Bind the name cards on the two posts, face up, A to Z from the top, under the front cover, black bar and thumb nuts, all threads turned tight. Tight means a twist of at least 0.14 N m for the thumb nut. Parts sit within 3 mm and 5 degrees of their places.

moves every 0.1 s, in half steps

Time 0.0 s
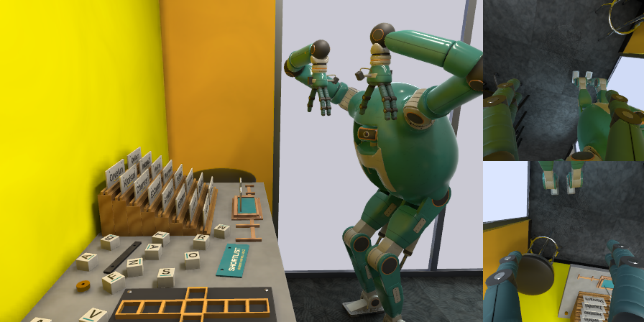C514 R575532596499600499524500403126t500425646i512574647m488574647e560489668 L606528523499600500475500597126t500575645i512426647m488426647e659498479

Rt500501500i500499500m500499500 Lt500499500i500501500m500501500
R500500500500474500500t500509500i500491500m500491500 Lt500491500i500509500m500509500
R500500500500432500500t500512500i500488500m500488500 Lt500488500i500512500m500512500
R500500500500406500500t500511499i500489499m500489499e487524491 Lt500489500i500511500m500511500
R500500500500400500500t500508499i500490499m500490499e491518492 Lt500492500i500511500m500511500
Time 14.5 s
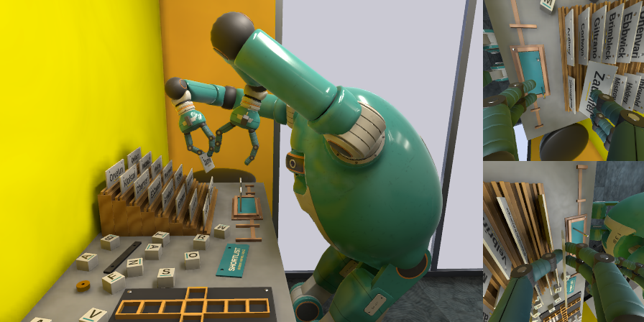C514 R469560523541590484591458499000t500492645i512508647m488508647e484521593 L491556504466594499407466511084t500551645i512450647m488450647e495478436

R506488473491504463500 L471476500498512530500e502496500
R505490475491504465500 L469488500498510530500e499500504
R505492476492502472500 L470498498497510532500e492512511
R504492482494502478500 L472510498496510530500e487518514
R502496488497502485500 L474514499497510526500
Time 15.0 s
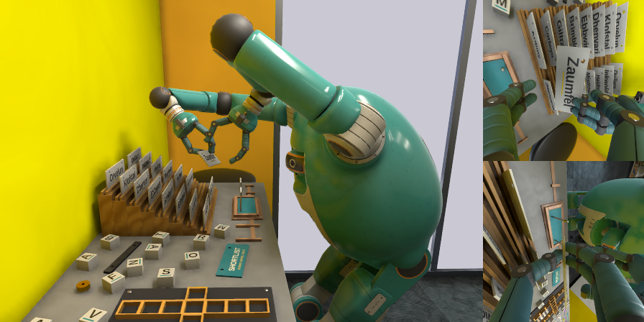C514 R471556516567570475573431501000t500492645i512508647m488508647e480525586 L481552503437578501424439522084t500551645i512450647m488450647e494480438

L480516500498508520500
L490512500500504512500
hold
hold
hold
Rt500511495i500489495m500489495
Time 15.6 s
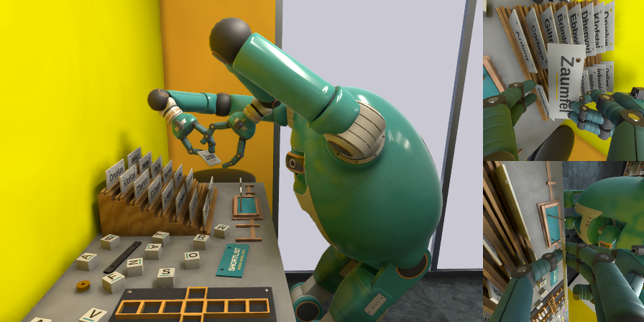C514 R471556515569568475571429501000t500492645i512508647m488508647e479526586 L478555503430571503432432525084t500551645i512450647m488450647e494481440

hold
hold
L496504499501500504500
L490508500503500507500
L486514499501500506500
L484516501
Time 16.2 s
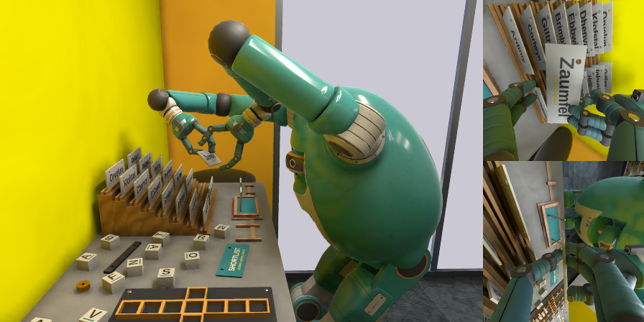C514 R471556515569568475571429501000t500492645i512508647m488508647e479526586 L476557503427568504434429525084t500551645i512450647m488450647e493482441

L489510502
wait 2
Lt500495500i500504500m500504500
Lt500487500i500512500m500512500
hold
Li500510500m500510500
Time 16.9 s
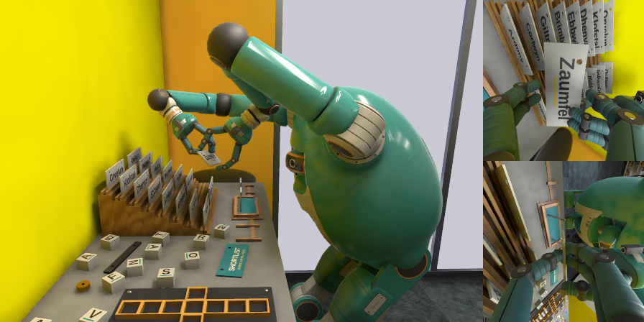C514 R471556515569568475571429501000t500492645i512508647m488508647e479526586 L475557503427568504434429524065t500541645i512459647m488459647e492483441

Li500505500m500505500
Lt500498500i500502500m500502500
Lt500489499i500508499m500508499
Lt500497500i500503500m500503500
Lt500501500i500501500m500501500
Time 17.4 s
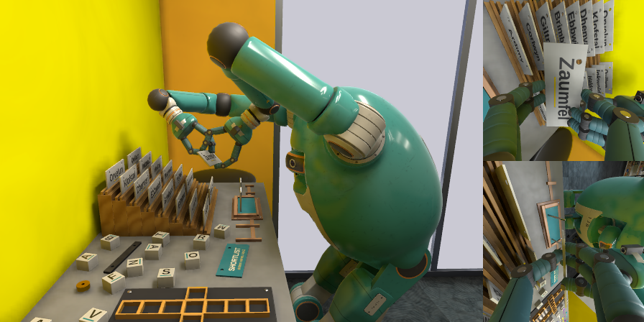C514 R471556515569568475571429501000t500492645i512508647m488508647e479526586 L475557503427568504434429524053t500535645i512465647m488465647e492483441

Lm500499500
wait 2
Rt500508496i500491496m500491496
Rt500503499i500497499m500497499 Lt500499500m500501500
Rt500499500i500501500m500501500
Rt500498500i500502500m500502500
Rt500497500i500503500m500503500
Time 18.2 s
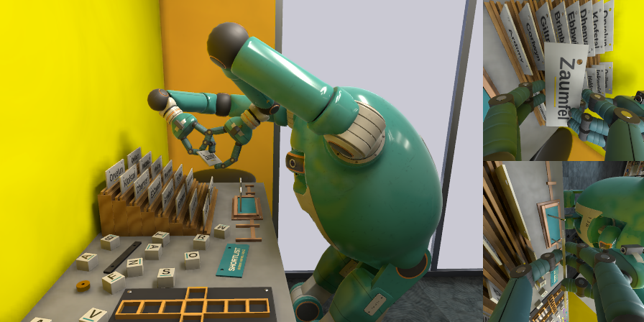C514 R471556515569568475571429501002t500490645i512510647m488509647e479526586 L475557503427568504434429524055t500537645i512465647m488465647e492483441

Rt500496500i500504500m500504500
Rt500496500i500504500m500504500
hold
hold
Rt500499500 Lt500499500i500500499
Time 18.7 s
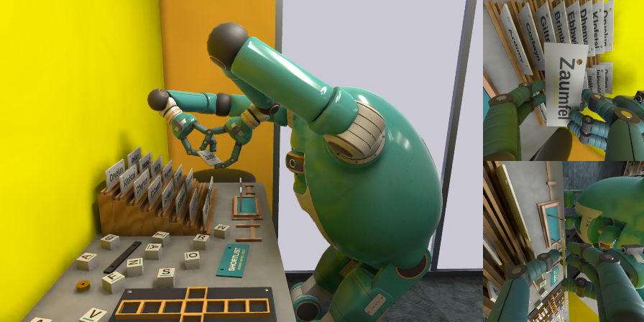C514 R471556515569568475571429501011t500486645i512514647m488514647e479526586 L475557503427568504434429524055t500537645i512465647m488465647e492483441

R498498502 L500502498
R486490507502500502500 L511510496500500498500
R475482513503498507500 L522518494501498496500i500501500
R469488520505498517500 L529520496501496486500t500498501
R470498528507498528500 L533518499503492476500i500500501
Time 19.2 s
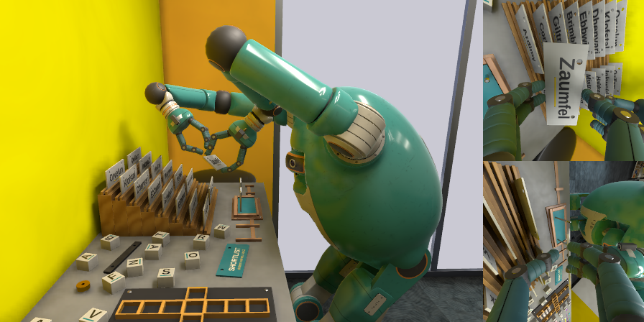C514 R466554519562575477577436500012t500485645i512514647m488514647e479524585 L480561502432574503429434522055t500536646i512465646m488465647e491485441

R471504531508498532500e512476519 L530514502502490472500
R472506529508496532500e514474519 L528510504502490470500t500499500e494508489
R471510531510496533500 L526510503503490468500t500499499i500501500e493508484
R473510531509498535500 L526508503502490470500
R474510529507498534500 L526510503502490470500
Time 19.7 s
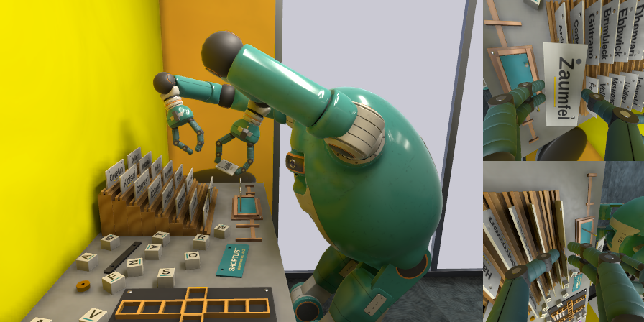C514 R457557528536592485593464498012t500485645i512514647m488514647e483518591 L489565503456590499411456513055t500536646i512464647m488465647e489488439

R476508530508496532500 L526510503502490470500
R474512529510496533500 L526510503504490470500
R474514527510498533500 L526510501504490470500
R477520522510498533500 L526510501502490470500
R480524516507498534500 L526512503502492470500
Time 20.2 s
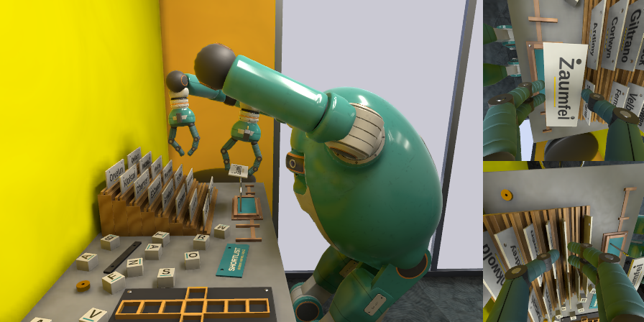C514 R449561535506600494600494499012t500485645i512514647m488514647e488517597 L497568504484599499401484504055t500536646i512464647m488465647e486494435

R483528513508498532500 L526518503502492472500
R484530509508496530500 L524526501501492476500
R489528504507498524500e510500512 L516530501501494484500
R494520501505498517500 L508530500502498492500
L504518499m500501499
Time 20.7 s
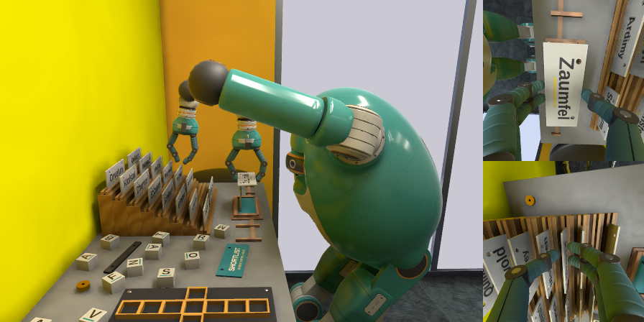C514 R446568537483599500599517502012t500485645i512514647m488514647e491517602 L501575504500600500400500499055t500536646i512464647m488465647e482502434

R500502500500500502500 L502506500
R500500500
Lm500502500
hold
hold
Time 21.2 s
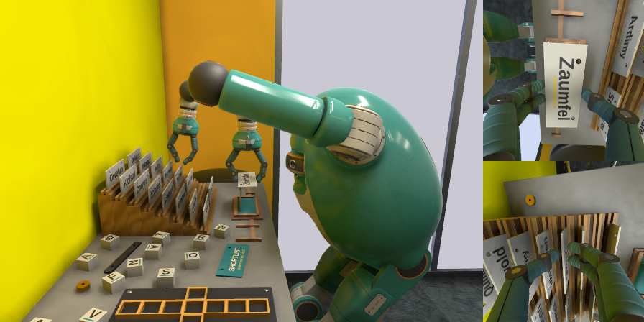C514 R446568537483598500598517501012t500485645i512514647m488514647e492517602 L502575504500600500400500499055t500536646i512464647m488465646e482503434

R498508500 L498502500
R498516500 L498506502
R498522502 L498510502t500500499
R496526501 L500512500
R496524499 L500512498t500499500
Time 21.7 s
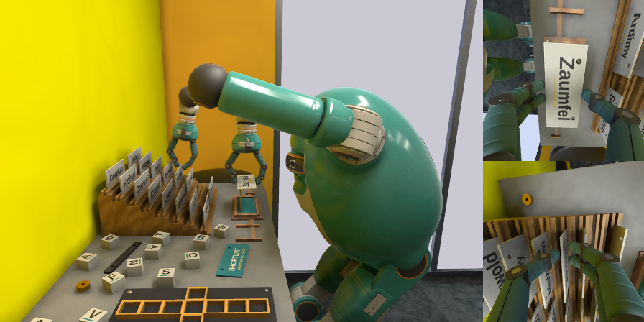C514 R445573537483599500599517501012t500485645i512514647m488514647e491519602 L501577504500600500400500499055t500537645i512464647m488465646e482504434

R498516500 L500512498
R500508500 L500508500
R500502500
hold
Lm500501501
Rt500504500i500495500m500495500 L500502500
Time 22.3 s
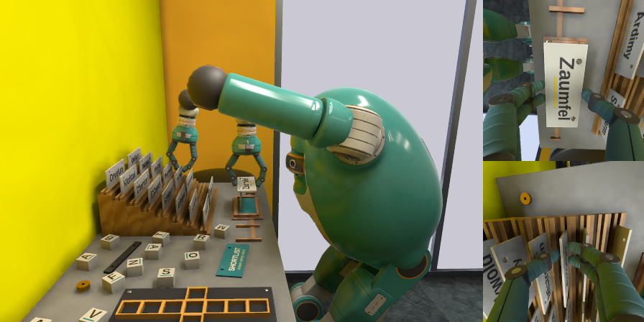C514 R445575537483598500598517501012t500485645i512514647m488514647e491520602 L501579504500600500400500499055t500536645i512464647m488465646e481505435

Rt500505500i500494500 L500516500
Rt500505500i500494500m500494500 L500534500498500502500m500501500
Rt500505500i500494500m500494500 L502550500497500504500e495516515
Rt500501500i500497500m500497500 L500558500497500504500
Rt500505498i500496498m500496498 L500550500m500501499
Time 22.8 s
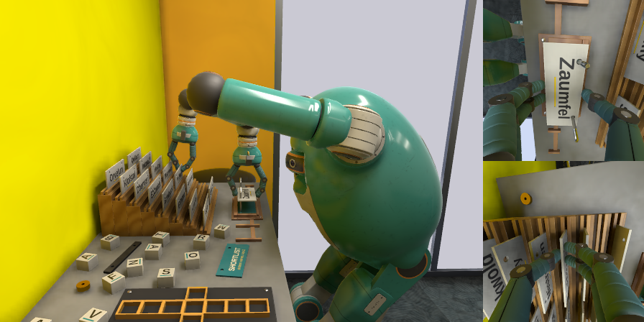C514 R445574537483598500598517501002t500490646i512508648m488508648e491520602 L501587504498600499400498499055t500536645i512464647m488465647e480509438

Rt500510495i500493496m500493496 L500538500
Rt500513493i500491495m500491495 L500518500
hold
Rt500513494i500490496m500491496 L500500500
Rt500512495
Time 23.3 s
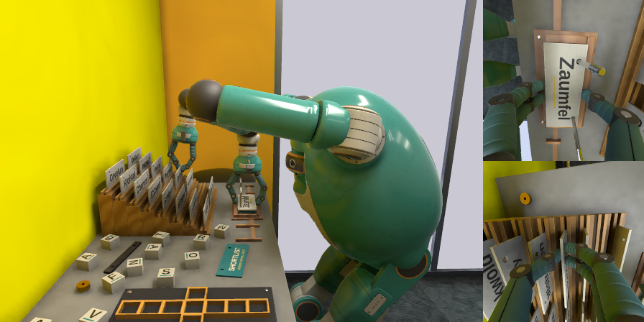C514 R445575537483599500598517501000t500491645i512507646m488507646e491520602 L501594504498600498400498499055t500536645i512464647m488465646e480512439

R500496500 Lt500503501i500496500m500496500
R502480500 Lt500511501i500490500m500488500
R506458499 Lt500512500i500490500
R513436495498500491500 Lt500507499m500493500
R523428486495502483500 L500496500500500502500
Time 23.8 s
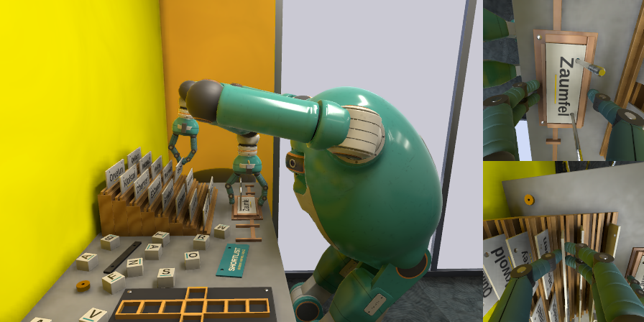C514 R446566536485599499599515501000t500492645i512508647m488508646e491517601 L501594504498600498400498499075t500547646i512455647m488454647e480512439

R527448479493502474500 L498482500
R530474475492502468500 L496466499499502504500
R528490473491502463500 L488444500500504512500
R528494473491504463500e481502476 L480428500500508520500
R528498473491504463500 L474424499497510526500
